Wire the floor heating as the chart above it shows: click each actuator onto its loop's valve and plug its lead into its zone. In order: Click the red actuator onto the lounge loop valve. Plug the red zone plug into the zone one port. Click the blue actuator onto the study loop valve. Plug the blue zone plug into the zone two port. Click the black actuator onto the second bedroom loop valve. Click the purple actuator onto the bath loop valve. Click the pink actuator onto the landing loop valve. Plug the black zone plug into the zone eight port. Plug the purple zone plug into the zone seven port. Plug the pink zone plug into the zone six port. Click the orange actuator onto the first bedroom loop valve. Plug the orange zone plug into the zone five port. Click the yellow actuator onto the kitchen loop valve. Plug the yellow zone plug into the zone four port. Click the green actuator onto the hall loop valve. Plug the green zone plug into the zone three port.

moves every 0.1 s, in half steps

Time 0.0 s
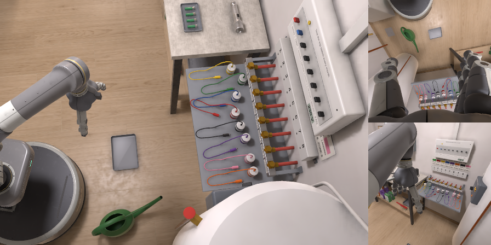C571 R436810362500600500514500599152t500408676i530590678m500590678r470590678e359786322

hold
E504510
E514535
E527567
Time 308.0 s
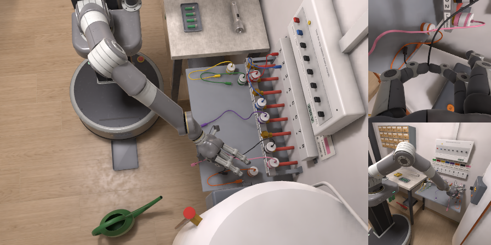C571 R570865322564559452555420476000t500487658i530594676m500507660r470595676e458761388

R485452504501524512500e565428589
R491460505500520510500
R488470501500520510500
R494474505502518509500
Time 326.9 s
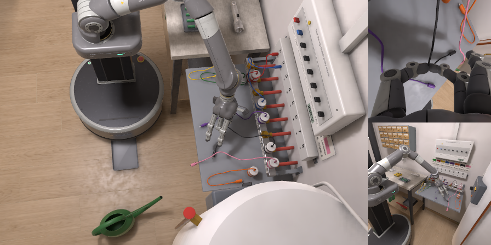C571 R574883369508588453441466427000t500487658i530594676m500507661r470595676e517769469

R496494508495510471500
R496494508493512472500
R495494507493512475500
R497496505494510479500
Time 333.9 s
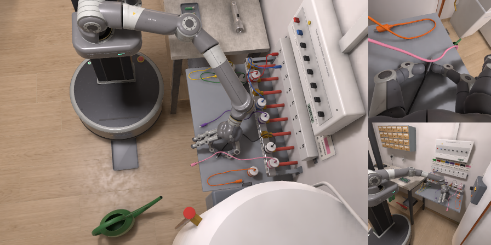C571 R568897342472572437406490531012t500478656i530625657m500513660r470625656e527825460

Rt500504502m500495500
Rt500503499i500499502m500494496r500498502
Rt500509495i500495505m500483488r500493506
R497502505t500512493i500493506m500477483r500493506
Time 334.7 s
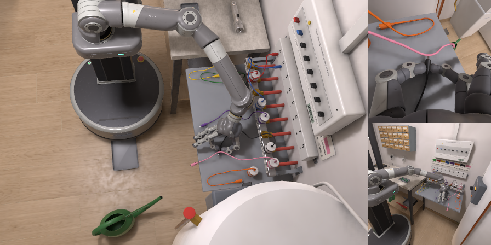C571 R568894347473573437405489528007t500480657i530613666m500510659r470615665e528821467

R488474543500488503500t500504498i500492505m500494497r500492505
R487478541498488501500t500505497i500492505r500492505
R487482538500490500500i500492505m500493496r500492505
R493488523500494500500t500506497i500492504m500492496r500492505
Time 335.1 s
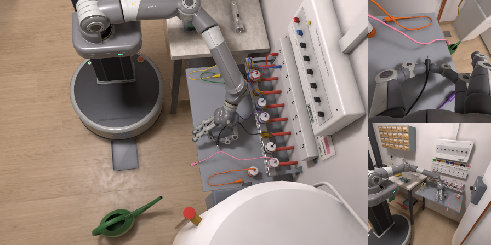C571 R565889356479573435403489519007t500480658i530603672m500509660r470606671e527814481

R498496507t500504497m500495497r500492505
Rt500503498m500497499r500495503
Rr500499500
Ri500502499r500502498
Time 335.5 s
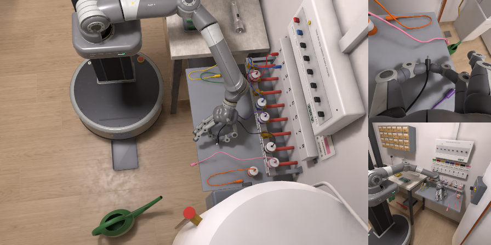C571 R565888357479572434402488519007t500480657i530598675m500510660r470599675e527814482

Rt500504498m500495498
R500498500501500502500i500503498
R500484500501492504500
R502464496501480507500
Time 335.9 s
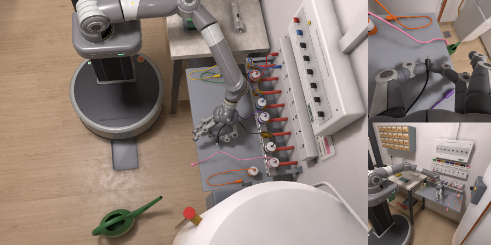C571 R565887356479572434402487516006t500480657i530600673m500510661r470601673e527812482

R504438492501466512500i500502499r500501500
R506418485499454518500t500505498i500499501m500494497r500499501
R511412481496446521500i500497502m500493497r500497502
R517412479495444522500t500506497i500495503m500492496r500495502
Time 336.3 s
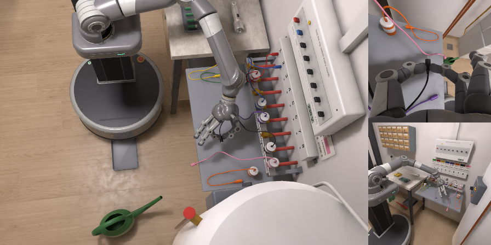C571 R567870353493570429405474483006t500480658i530600674m500510661r470600674e524795485

R521418475490444523500t500507497i500496502m500491495r500496502
R525424473485444522500t500507496i500497501m500490494r500497501
R526430472483446521500i500498501r500498501
R529434469481446518500
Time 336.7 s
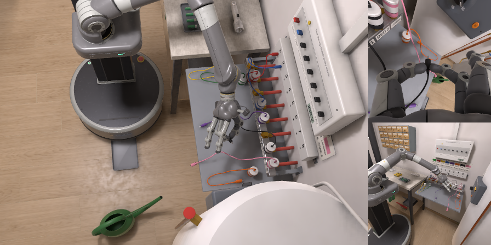C571 R573853347513563424426455450006t500481658i530596676m500510661r470596676e519775481

R535442467478446517500i500499500
R538446467475446517500
R545452470473446514500
R552456469470446511500
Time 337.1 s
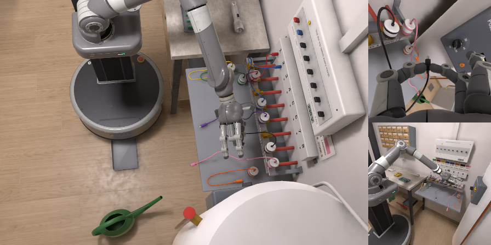C571 R582841340538552423458436436006t500481658i530595676m500510661r470595676e511759468

R562462469468448508500
R573470470465450507500
R580482475467454506500
R582492481471460502500e512530437
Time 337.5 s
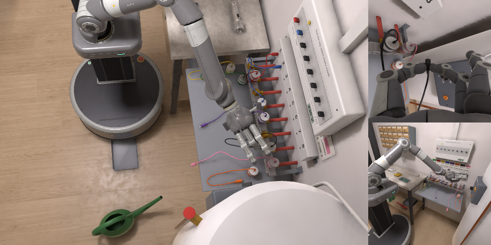C571 R599833334562537431487418445006t500481658i530595676m500510661r470595676e508756451

R577498488477470500500
R572504494482478499500
R566508496486484498500
R560510499489490499500
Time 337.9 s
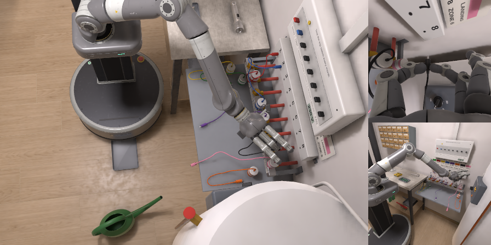C571 R615833332574527438497410457006t500481658i530595676m500510661r470595676e512765443

R552510502492494499500
R542510505494496499500
R524508501497498500500m500492495r500499500
R508504501t500505497i500499501m500494497
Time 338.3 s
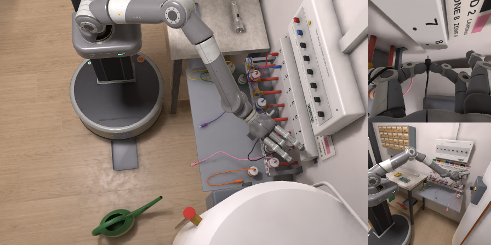C571 R625834333576524440499408461006t500481658i530595676m500510661r470595676e516773442

R500500500t500504498i500502499m500496498r500502499
Ri500504498r500505498
Ri500506497r500506497
Ri500505498r500505498
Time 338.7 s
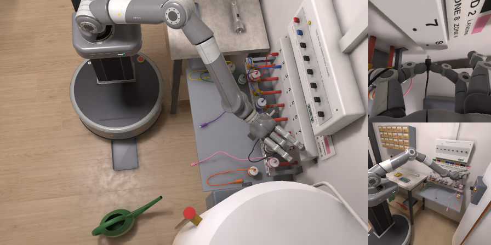C571 R625834333576524440499408461006t500481658i530599674m500510661r470599674e516773442

hold
Rt500503499i500502499m500493497r500502499
hold
hold
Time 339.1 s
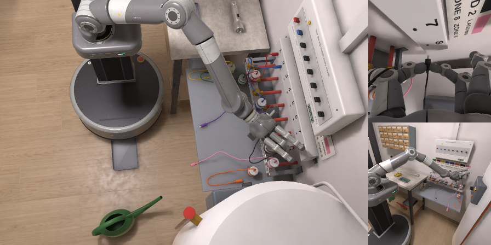C571 R625834333576524440499408461006t500480658i530601673m500510661r470602673e516773442

hold
hold
hold
hold
hold
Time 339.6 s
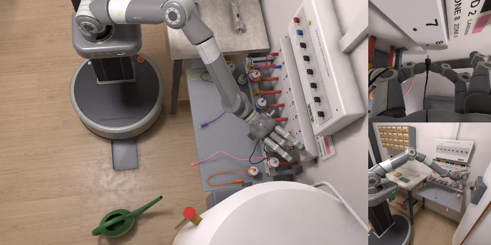C571 R625834333576524440499408461006t500480658i530602673m500509661r470602673e516773442

R511498501499502506500
R524498504499506508500
R531498506499508511500t500505498m500493496
R531496506499506511500
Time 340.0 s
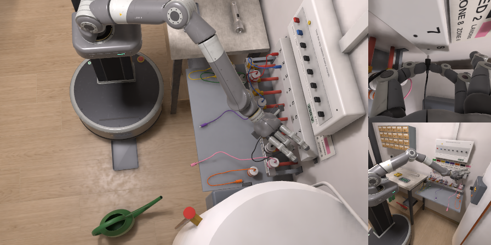C571 R628835333573527438502408462006t500480658i530602673m500509661r470602673e518776444

R524496504499504506500t500506497i500498501m500492495r500498501
R515498503t500505498m500493496
R510500503i500499500r500499500
Ri500501500r500501500
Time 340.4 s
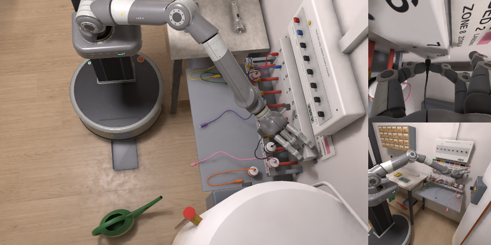C571 R633834334570530436505408462006t500480659i530600673m500509661r470600674e519779445

Ri500502499r500502499
hold
hold
hold
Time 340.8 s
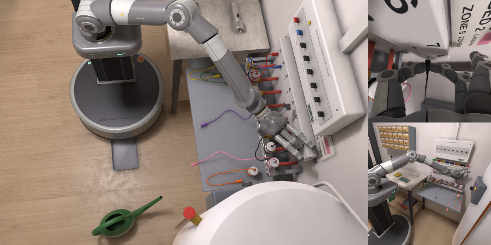C571 R633834334571530436504408462006t500480659i530602673m500509661r470602673e519779445

hold
Rt500506497i500502499m500492495r500502499
Rt500509495m500487492
Rt500511494i500499501m500483490r500499501
Ri500495503m500483489r500495502
Rt500512493i500494503r500494503
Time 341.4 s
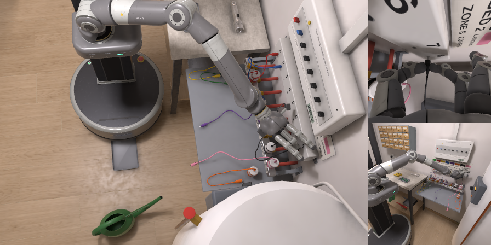C571 R633834334571530436504408462006t500480659i530600674m500509661r470600674e519779445

R503498500i500494503m500483489r500494503
R506498501
R507498502t500513493i500497501m500481488
Rt500515491m500478485
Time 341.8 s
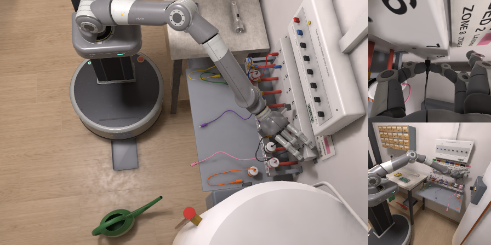C571 R634834334570530436504408462006t500480659i530595676m500509661r470596676e520779444

Rt500517490m500476483r500499500
Rt500519488m500473480
Rt500521487m500470478
R504498502t500523485m500468475
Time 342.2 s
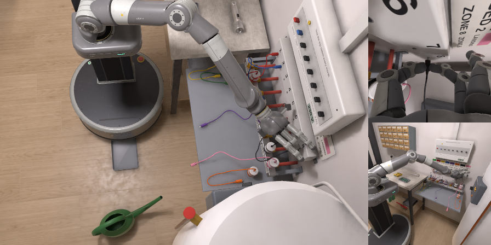C571 R634834334570530436505408462005t500480660i530595676m500509661r470595676e520779444

hold
Rt500524484m500468475
Rm500468475
hold
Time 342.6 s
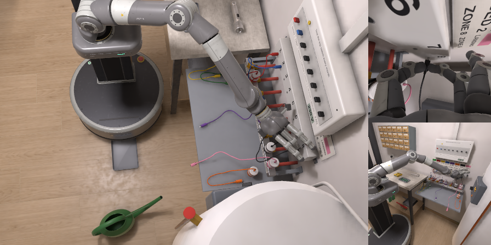C571 R634835334570530436505408462004t500479662i530595676m500506659r470595676e520780444

Rt500527481
hold
hold
hold
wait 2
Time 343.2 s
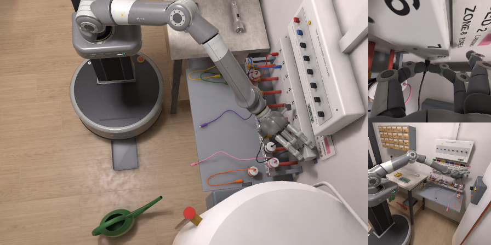C571 R634835334570530436505408462004t500479662i530595676m500505659r470595676e520780444

R490494500t500526482i500499500m500472479r500499501
R472494497t500523485i500499501m500476483
R451492496502504499500t500520487m500480487
R433498492504508502500t500517490i500497501m500484491r500497501
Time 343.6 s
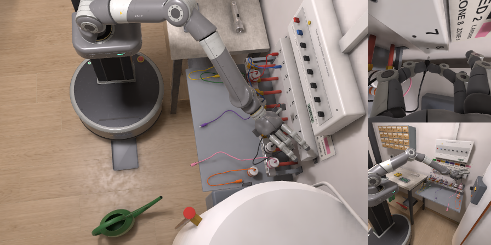C571 R626834333569530435504408461004t500479662i530594677m500506660r470594677e518775446

R417494492507512502500t500513492i500496502m500489495r500496501e482454529
R403490493511520501500i500498501r500498501
R399494501520532502500i500501500r500501500
R399500508527542502500i500502499m500487493r500503499
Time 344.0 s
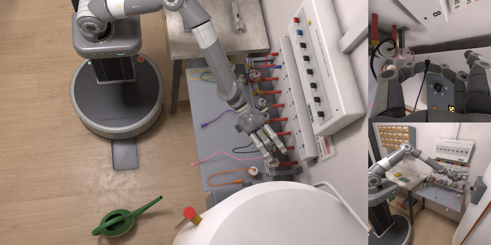C571 R605833333556539427496413451004t500479662i530592678m500506661r470592678e514765454

R406508513533548500500t500514492i500502499m500487492
R412514518537552499500i500502499
R422520521538554496500t500513492
R429526523535554493500
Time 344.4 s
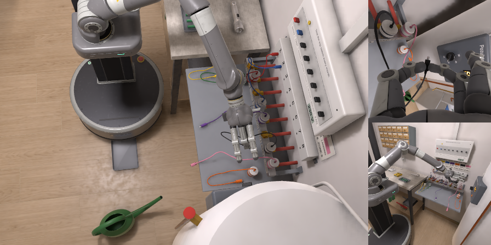C571 R585837337529558424471430435004t500479662i530594677m500506661r470594677e513761465

R435534524534556488500
R439538526532556485500m500488493
R441544526528556483500
R446550525525556483500
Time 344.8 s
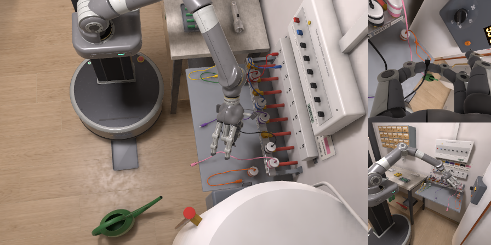C571 R573844342510571430440448439004t500479662i530594677m500507661r470594677e515766470

R447554524524558481500
R447558524521558478500
R452564523517558476500
R455570520514558476500
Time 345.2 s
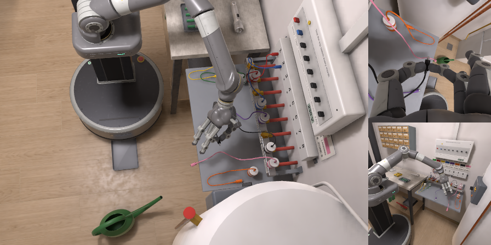C571 R560860348493581442409471470004t500479662i530594677m500507661r470594677e519773470

R461574515510556477500
R469576512505552478500
R476576509504548482500
R482572504502544483500
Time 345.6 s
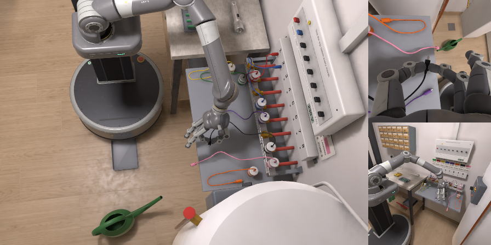C571 R553877351485585450401487508004t500479662i530594677m500507661r470594677e523784470

R487570500502538486500
R490566497499534488500
R495556497498528491500
R498544497499522493500
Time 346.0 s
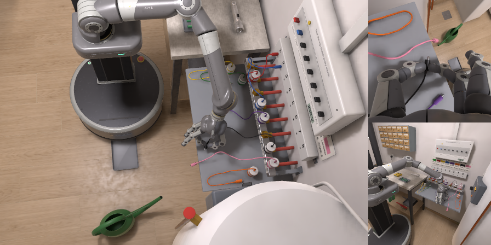C571 R552890350480586454405496532004t500479662i530594677m500507661r470594677e527797468

R498524497500512497500
R499508498
Rt500511493m500489494
R501498502t500510494m500492495
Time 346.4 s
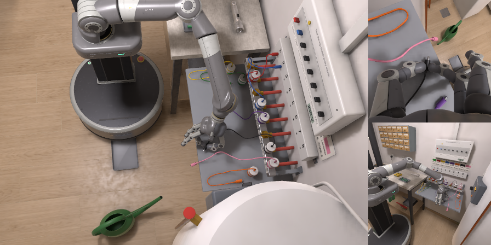C571 R551893350479587454407496535004t500479662i530594677m500507661r470594677e527800466

Rt500509494i500504498m500493496r500504498
Ri500506497r500506497
R500498500i500506497r500506497
Rt500508495i500505498m500491495r500505498
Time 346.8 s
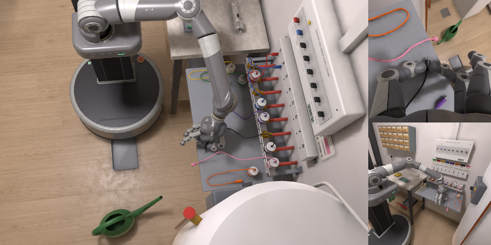C571 R552892350479587454406496535005t500480661i530599674m500508662r470599674e527800466

R500498500
hold
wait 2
R498508497499498498500
R495516494499494498500
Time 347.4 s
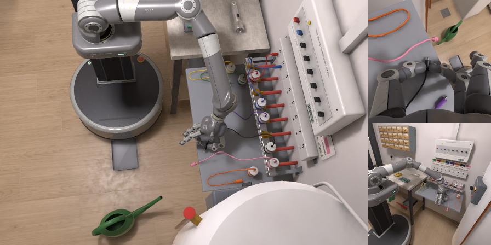C571 R552892350480587454406497535005t500480661i530602673m500508662r470602673e527800466

R494518492500494500500
R495516494500494500500
R498510497
hold
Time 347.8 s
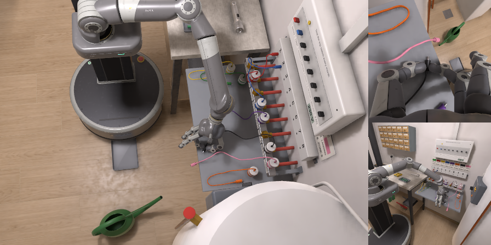C571 R551896348482586453405497531005t500480661i530602673m500508662r470602673e527800466

Rm500490494
Rt500509496i500497501m500488493r500498501
Rt500509495r500497501
Rt500510495i500496502m500487492r500497501
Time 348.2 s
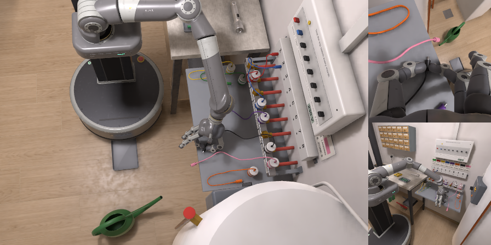C571 R551896348482586453405497531005t500480661i530599674m500508662r470600674e527800466

Ri500496502m500486491r500496502
Rt500508496i500498501m500489493
Rt500503499i500501500m500496498r500500501
Rt500499500i500502499m500501501r500502499
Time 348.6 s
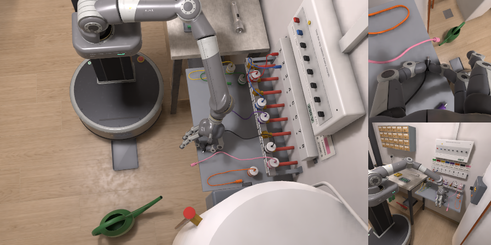C571 R551896348482586453405497531005t500480661i530597675m500508661r470597676e527800466

Rt500498499m500503500
Rt500496500m500504500
Rt500495500m500505500
Rt500493499i500513492m500510499r500513492
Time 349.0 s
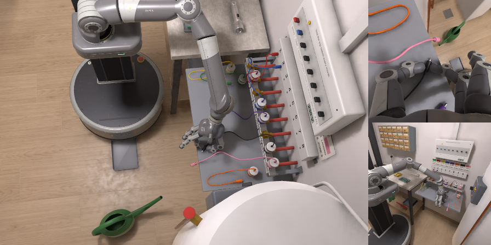C571 R551896348482586453405497531012t500477661i530598675m500512662r470599675e527800466

Rt500497498i500518489m500508499r500516490
Rt500500498i500519488m500505499r500516490
Rt500503498i500514490r500513490
Rt500505499i500509493r500510492
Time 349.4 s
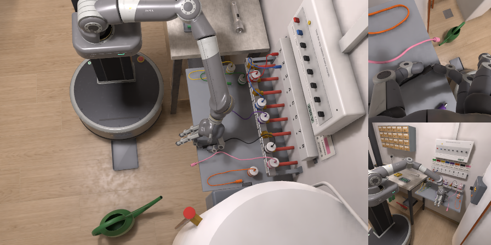C571 R551896348482586453405497531021t500474659i530619662m500519661r470617663e527800466

Rr500507494
Rt500502499i500503497m500498499r500505496
Rt500503498i500499500m500495497r500500501
Rt500503498i500494505m500493497r500493506
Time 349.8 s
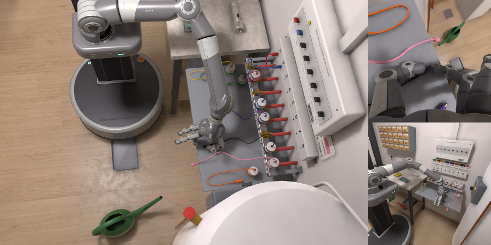C571 R551896348482586453405497531016t500478658i530623658m500517659r470625657e527800466

R500500500496500501500t500501500i500502499m500501500r500500499
R500502500490498503500t500500501m500504502r500504497
R501502502482498506500r500505496
R501504504476498509500r500505496
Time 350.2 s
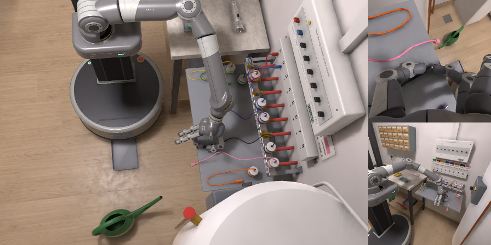C571 R551896348480582447405497530015t500479658i530624657m500518660r470623659e528805470

R502506503472498509500r500502498
R500508503469498509500
R501510504469498509500r500502498
R501512504472498509500r500503497
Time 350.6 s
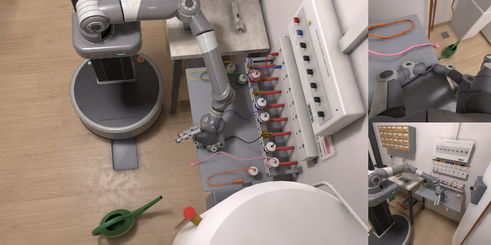C571 R551896348476567430404497529016t500480657i530624657m500519660r470622659e527821482

R501514502479498509500t500499501
R500514503487498506500
R500514503492500503500
Rt500500501r500504496
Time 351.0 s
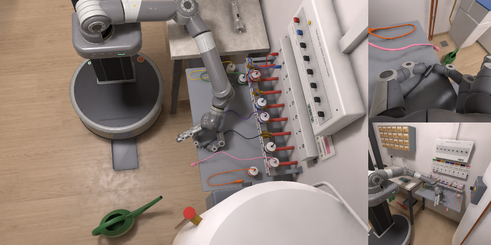C571 R552897348475558422404497529017t500479658i530624657m500519660r470622659e524831486

hold
hold
Rm500499500
hold
